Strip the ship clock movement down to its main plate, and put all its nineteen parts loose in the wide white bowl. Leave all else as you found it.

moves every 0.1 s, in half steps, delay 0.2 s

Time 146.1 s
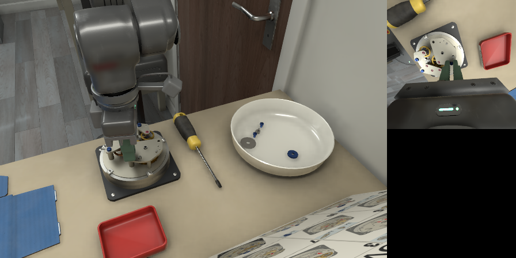C544 R471607343500600500524500403008e462489414

R499500504500496500500
R499500502
hold
R499496502500508500500
R499492502500548500500
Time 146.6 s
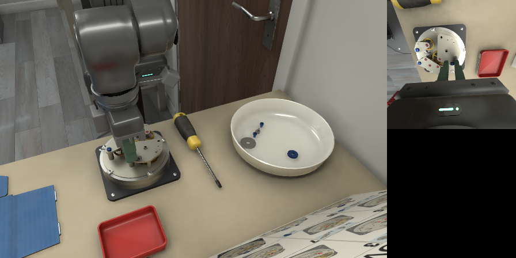C544 R471607343500600500542500409014e462489414

R499486502500590500500
R499490502500608500500
R499494502500610500500
R500498500500612500500
R500498500500612500500
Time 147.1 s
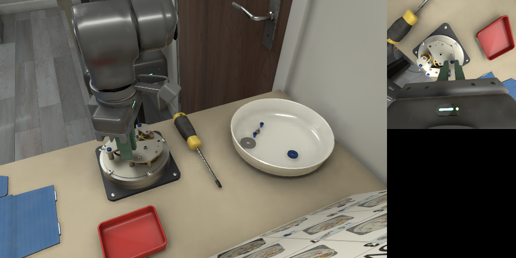C544 R471605344500600500478500402014e462488415

R499500502500612500500
R499500502500612500500
R499498502500612500500
R499498502500612500500
R501498503500610500500
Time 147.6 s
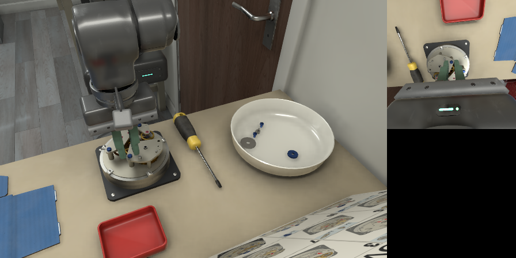C544 R471605343500600500404500470014e462488415

R501498503500610500500
R499498502500612500500
R499500502500612500500
R499500502500612500500
R499500502500612500500
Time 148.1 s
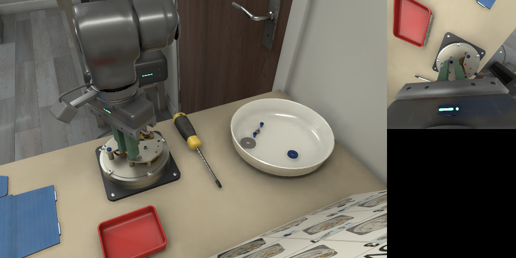C544 R471605343500600500426500568014e462488415

R499504502500612500500
R499510502500604500486
R499508502498566499500
hold
hold
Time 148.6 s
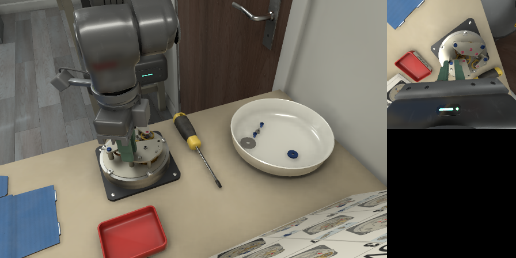C544 R471607343500600500516500599014e462489414

hold
hold
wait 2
R501498503502454501500
R501498503502408501500
R501498503500390500500
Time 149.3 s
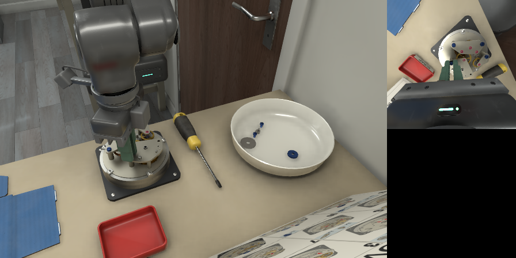C544 R471607343500600500516500599008e462488414

R499498504500388500500
R499498504500388500500
R499498504500388500500
R500498504502388501500
R500498504502388501500
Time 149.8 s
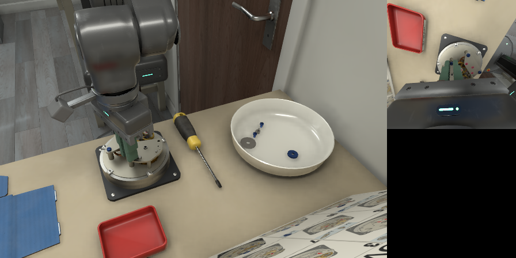C544 R471607343500600499424500564008e462489414

R500498504500388500500
R499498504500388500500
R499498504502388501500
R499498504502390501500
R499498504500388500500
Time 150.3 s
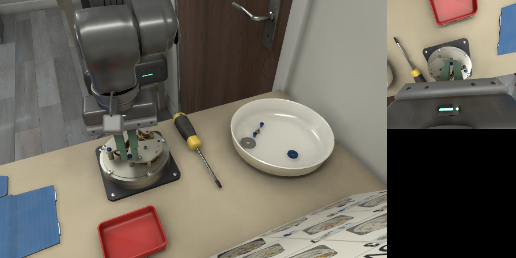C544 R471607343500600499406500466008e462488414

R499498504500388500500
R499498504500388500500
R499498504500388500500
R499498504500390500500
R499498504499396502510
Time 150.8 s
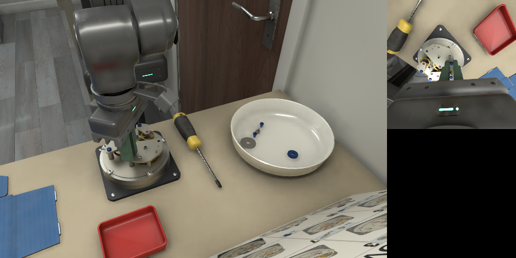C544 R471607343500600500483500402008e462489414

R499498504499434502506
hold
hold
hold
R500500500500500500500
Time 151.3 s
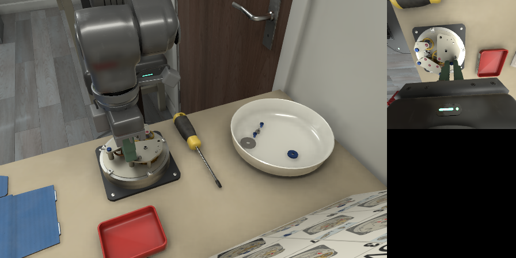C544 R471607343500600500542500409018e462488414

R500498500500508500500
R499492502500546500500
R499486502500588500500
R499490502500606500500
R499496502500610500500
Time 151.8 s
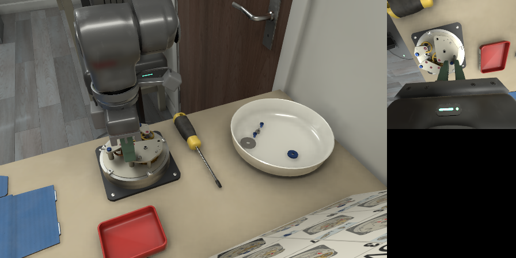C544 R471606343500600500519500402014e462488414

R499498502500612500500
R499498502500612500500
R499498502500610500500
R499498502500610500500
R500498500500610500500
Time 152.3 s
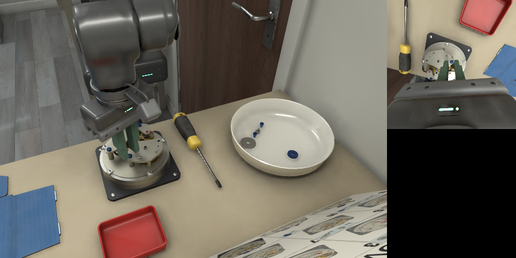C544 R471605343500600500425500433014e462488415

R502500501498610499500
R501500503498612499500
R499498504500612500500
R499498502500610500500
R499498502500610500500
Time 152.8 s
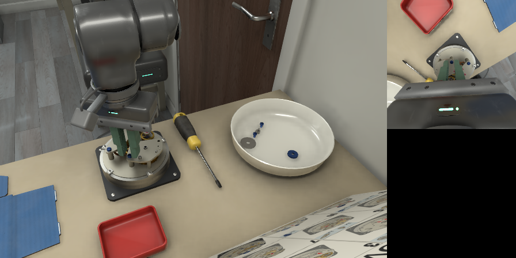C544 R471605343500600500405500530014e462488415

R499498502500610500500
R499500502500612500500
R499506502498612499500
R499510502498602499486
R499508502500564500500
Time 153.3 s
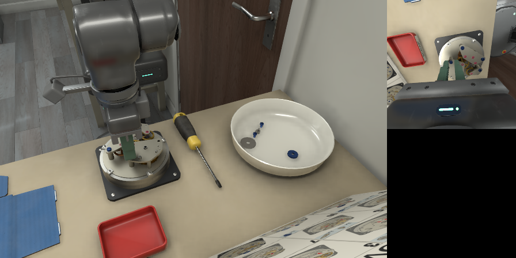C544 R471605343500600500478500598014e462488415

R499502502500524500500
hold
hold
hold
hold
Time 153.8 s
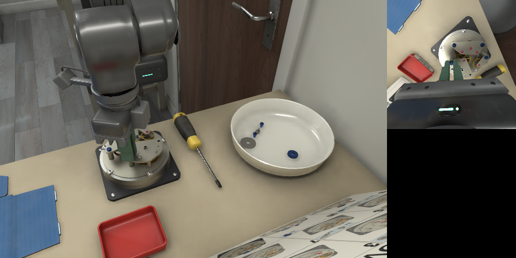C544 R471607343500600500517500599008e462489414

hold
R501498503500454500500
R501498503500406500500
R501498503500388500500
R499498504500388500500
R499498504500388500500
R499498504502388501500
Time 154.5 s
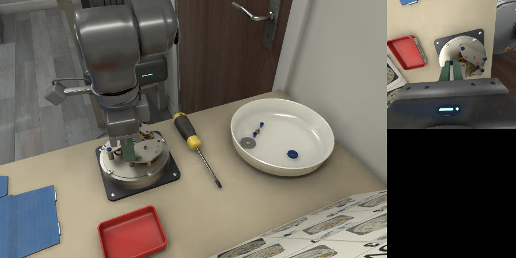C544 R471607343500600500463500593008e462489414

R500498504502388501500
R500498504500388500500
R500498504500388500500
R499498504502388501500
R499498504502388501500
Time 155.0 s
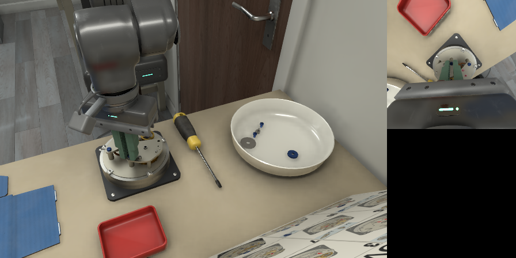C544 R471607343500600500401500514008e462488414

R499498504500388500500
R499498504500388500500
R499498504500388500500
R499498504500388500500
R499498504500388500500
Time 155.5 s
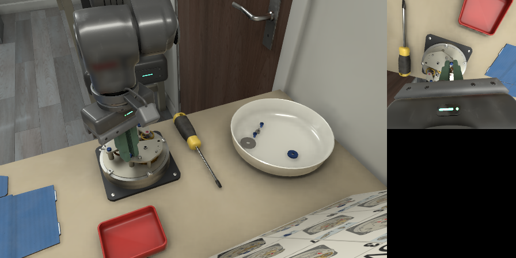C544 R471607343500600500439500421008e462489414

R499498504499388502500
R499498504499388502500
R499498504500388500500
R499498504502388501500
R499498504500388500500
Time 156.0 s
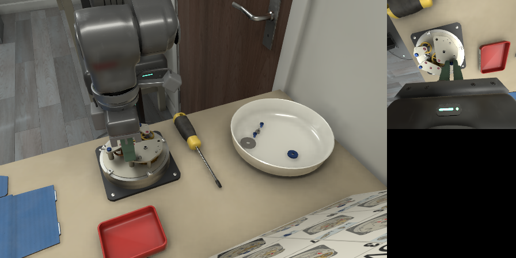C544 R471607343500600500538500407008e462488414

R499498502500388500500
R499498502500388500500
R499498502500396500500
R499494502500434500500
R499492502500476500500
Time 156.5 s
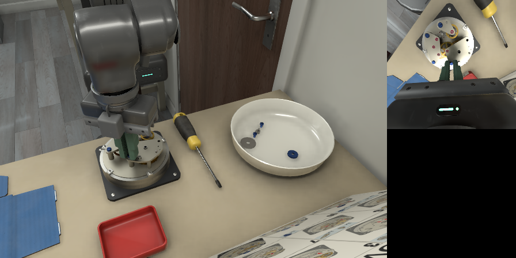C544 R471607343500600500599500487008e462489414

hold
R499496502
hold
hold
R501488503
R506478502500502500500
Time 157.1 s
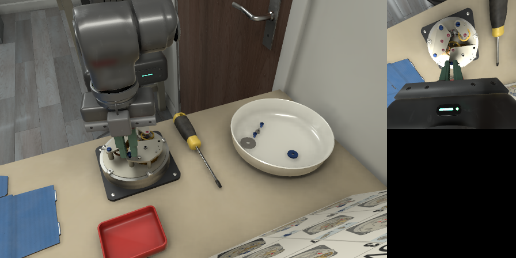C544 R471606343500600500599500516008e462488414

R520470503500518500500
R539468504500538500500
R564474507500566500500
R582486510500588500500
R591494509500600500500
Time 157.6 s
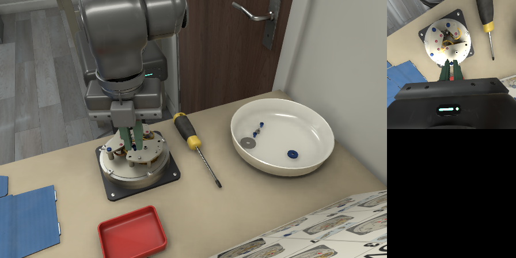C544 R475600344500600500600500502008e463487417

R593498509500604500500
R593500507500606500500
R593500507500606500500
R591498509500608500500
R591498509499608497500
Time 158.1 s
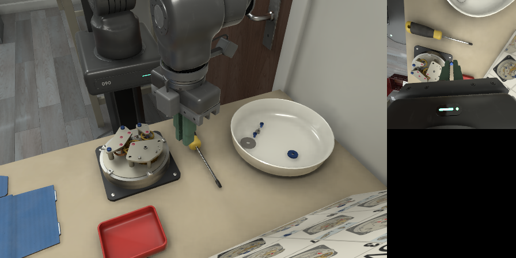C544 R499598346499600500563500422008e474489419

R591498509499606497500
R591500509500606500500
R591500509500606500500
R591506509500604500500
R580524509501598498500
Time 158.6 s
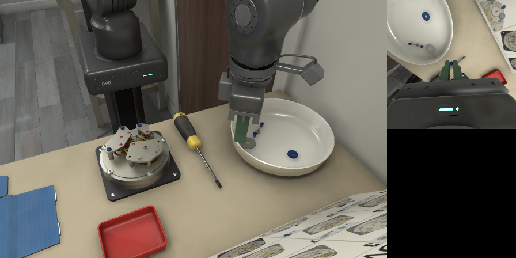C544 R524598348499600500469500405008e486495419

R566544506499584497500
R539560504499556497500
R514566503500528500500
R499554502500512500500
R497538501
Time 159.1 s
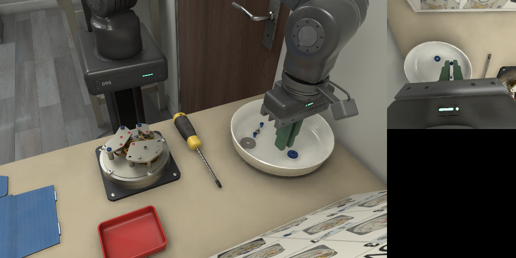C544 R544607349500600500410500456008e498504416

R497524501
R497516501
R497508501
hold
hold
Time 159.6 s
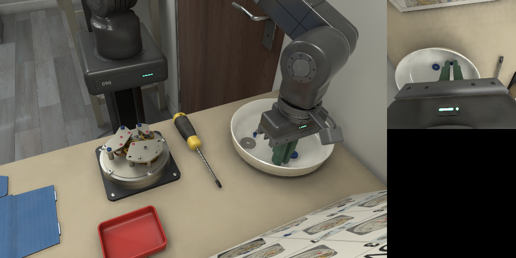C544 R544618349500600500408500461008e501509414

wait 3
R496496500
hold
R496498500
hold
hold
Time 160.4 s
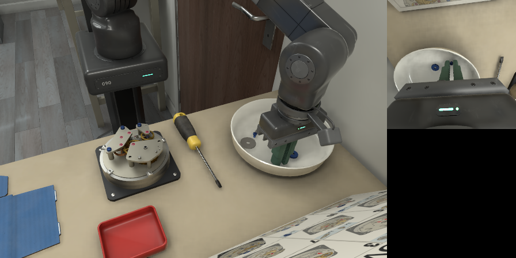C544 R544618349500600500408500461008e501509414

R497498501500500500510
R497498501500500500506
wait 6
R497484501
R497470501
R497450501
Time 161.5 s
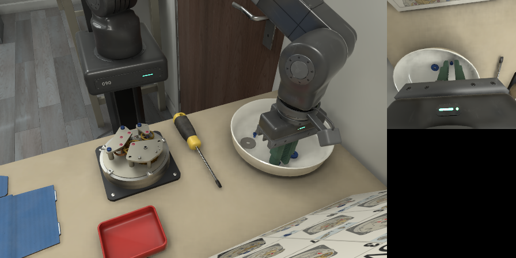C544 R544618349499600500408500461014e501509414

R491438501500508500500
R465432497498532499500
R434440494500558500500
R405462492501582498500
R392486491500596500500
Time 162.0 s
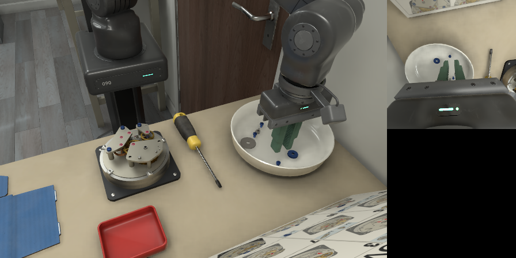C544 R541605349500600500404499470014e496502417

R386496489500602500500
R388498490500604500500
R386498491500604500500
R386498491500604500500
R388498492500604500500
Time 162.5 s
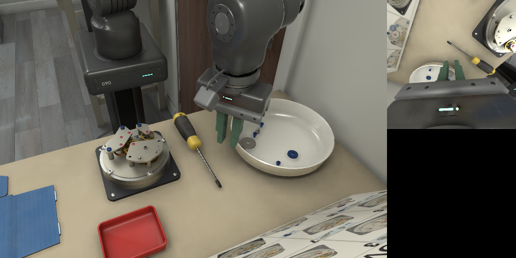C544 R513600346500600500416500555014e481493418

R391500493499602502500
R402502493501598503500
R419506493500590500500
R442512495500564500500
R464516499499536502500
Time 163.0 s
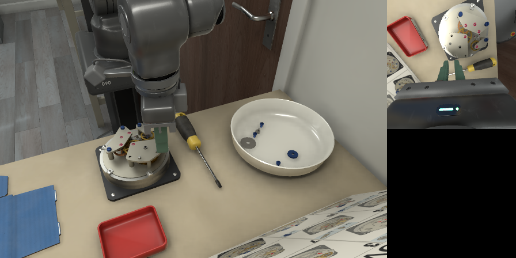C544 R484601343500600500497500600014e467488417

R485512501499514502500
hold
hold
hold
R499498502
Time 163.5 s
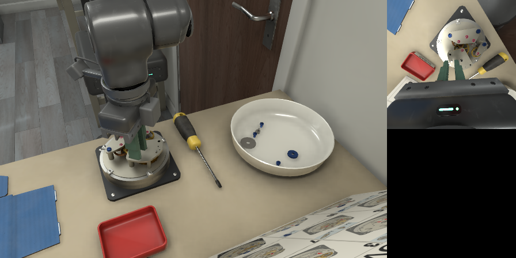C544 R475604342500600500529500596014e464488415

hold
hold
R501500503
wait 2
R499498502
hold
R499506502
R499514502
R499516502
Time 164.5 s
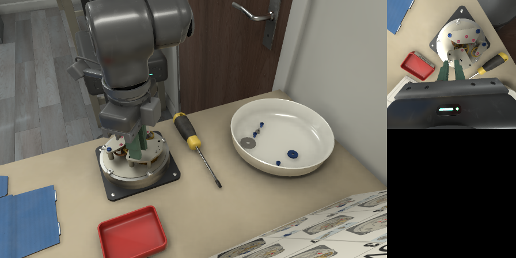C544 R476604343500600500529500596014e464488415

R499512502
R499506502
R499502502
hold
R499498502500500500486
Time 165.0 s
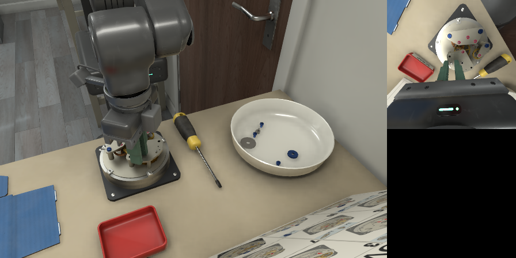C544 R475607343500600500529500596014e465490413

R499498502
hold
hold
hold
hold
hold
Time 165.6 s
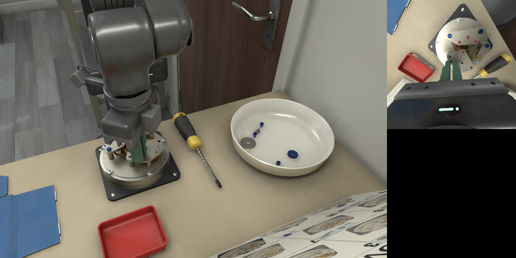C544 R475607343500600500529500596005e465490413

hold
R499488502
R503478503
R517466506
R536462512
R566470518
R593484525
R613496530
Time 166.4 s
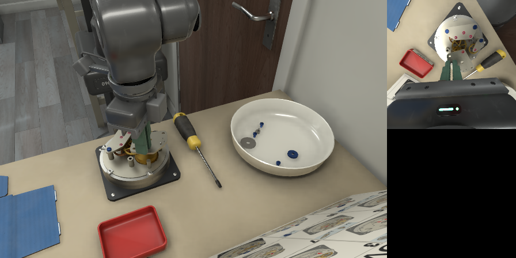C544 R479601344500600500529500596005e465487417

R620498533
R622498533
R620498533
R621498531
R623498531
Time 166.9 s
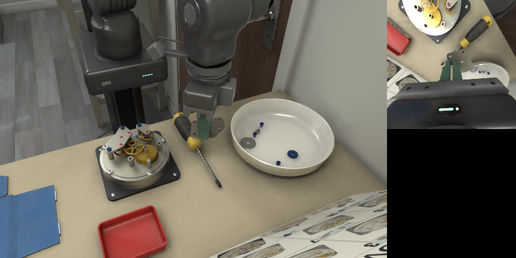C544 R509600351499600500529500596005e478489422

R622498533
R618502532
R608520530
R593542526
R556562515
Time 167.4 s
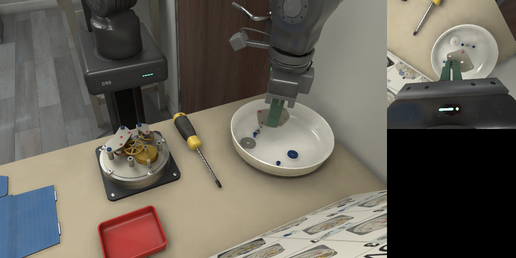C544 R542600360499600500529500596005e494496425

R519568505
R498556499
R496538500
R496524500
R497516501
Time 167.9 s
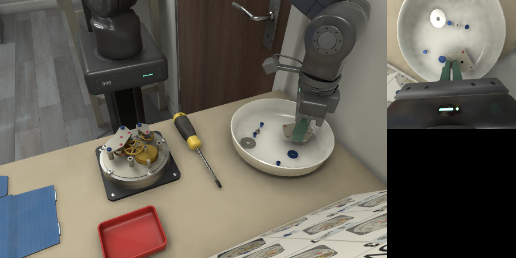C544 R556615363500600500529500596005e505506423

hold
hold
hold
R497498501
hold
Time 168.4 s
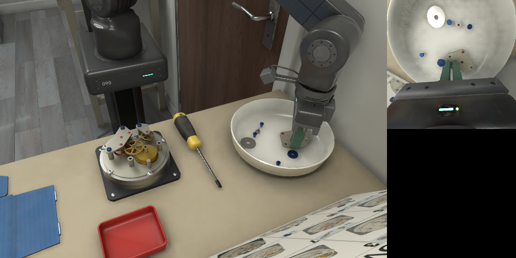C544 R556619363500600500529500596005e507508422

R496498500
R496498500
hold
hold
R497498501500500500510
R497498501500500500508
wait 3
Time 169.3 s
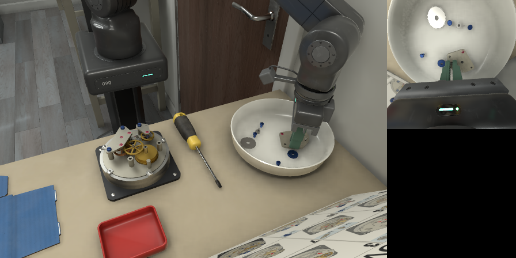C544 R555619363500600500529500596012e506508421

hold
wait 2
R497484501
R497466501
R496442500
R487428500500504500500
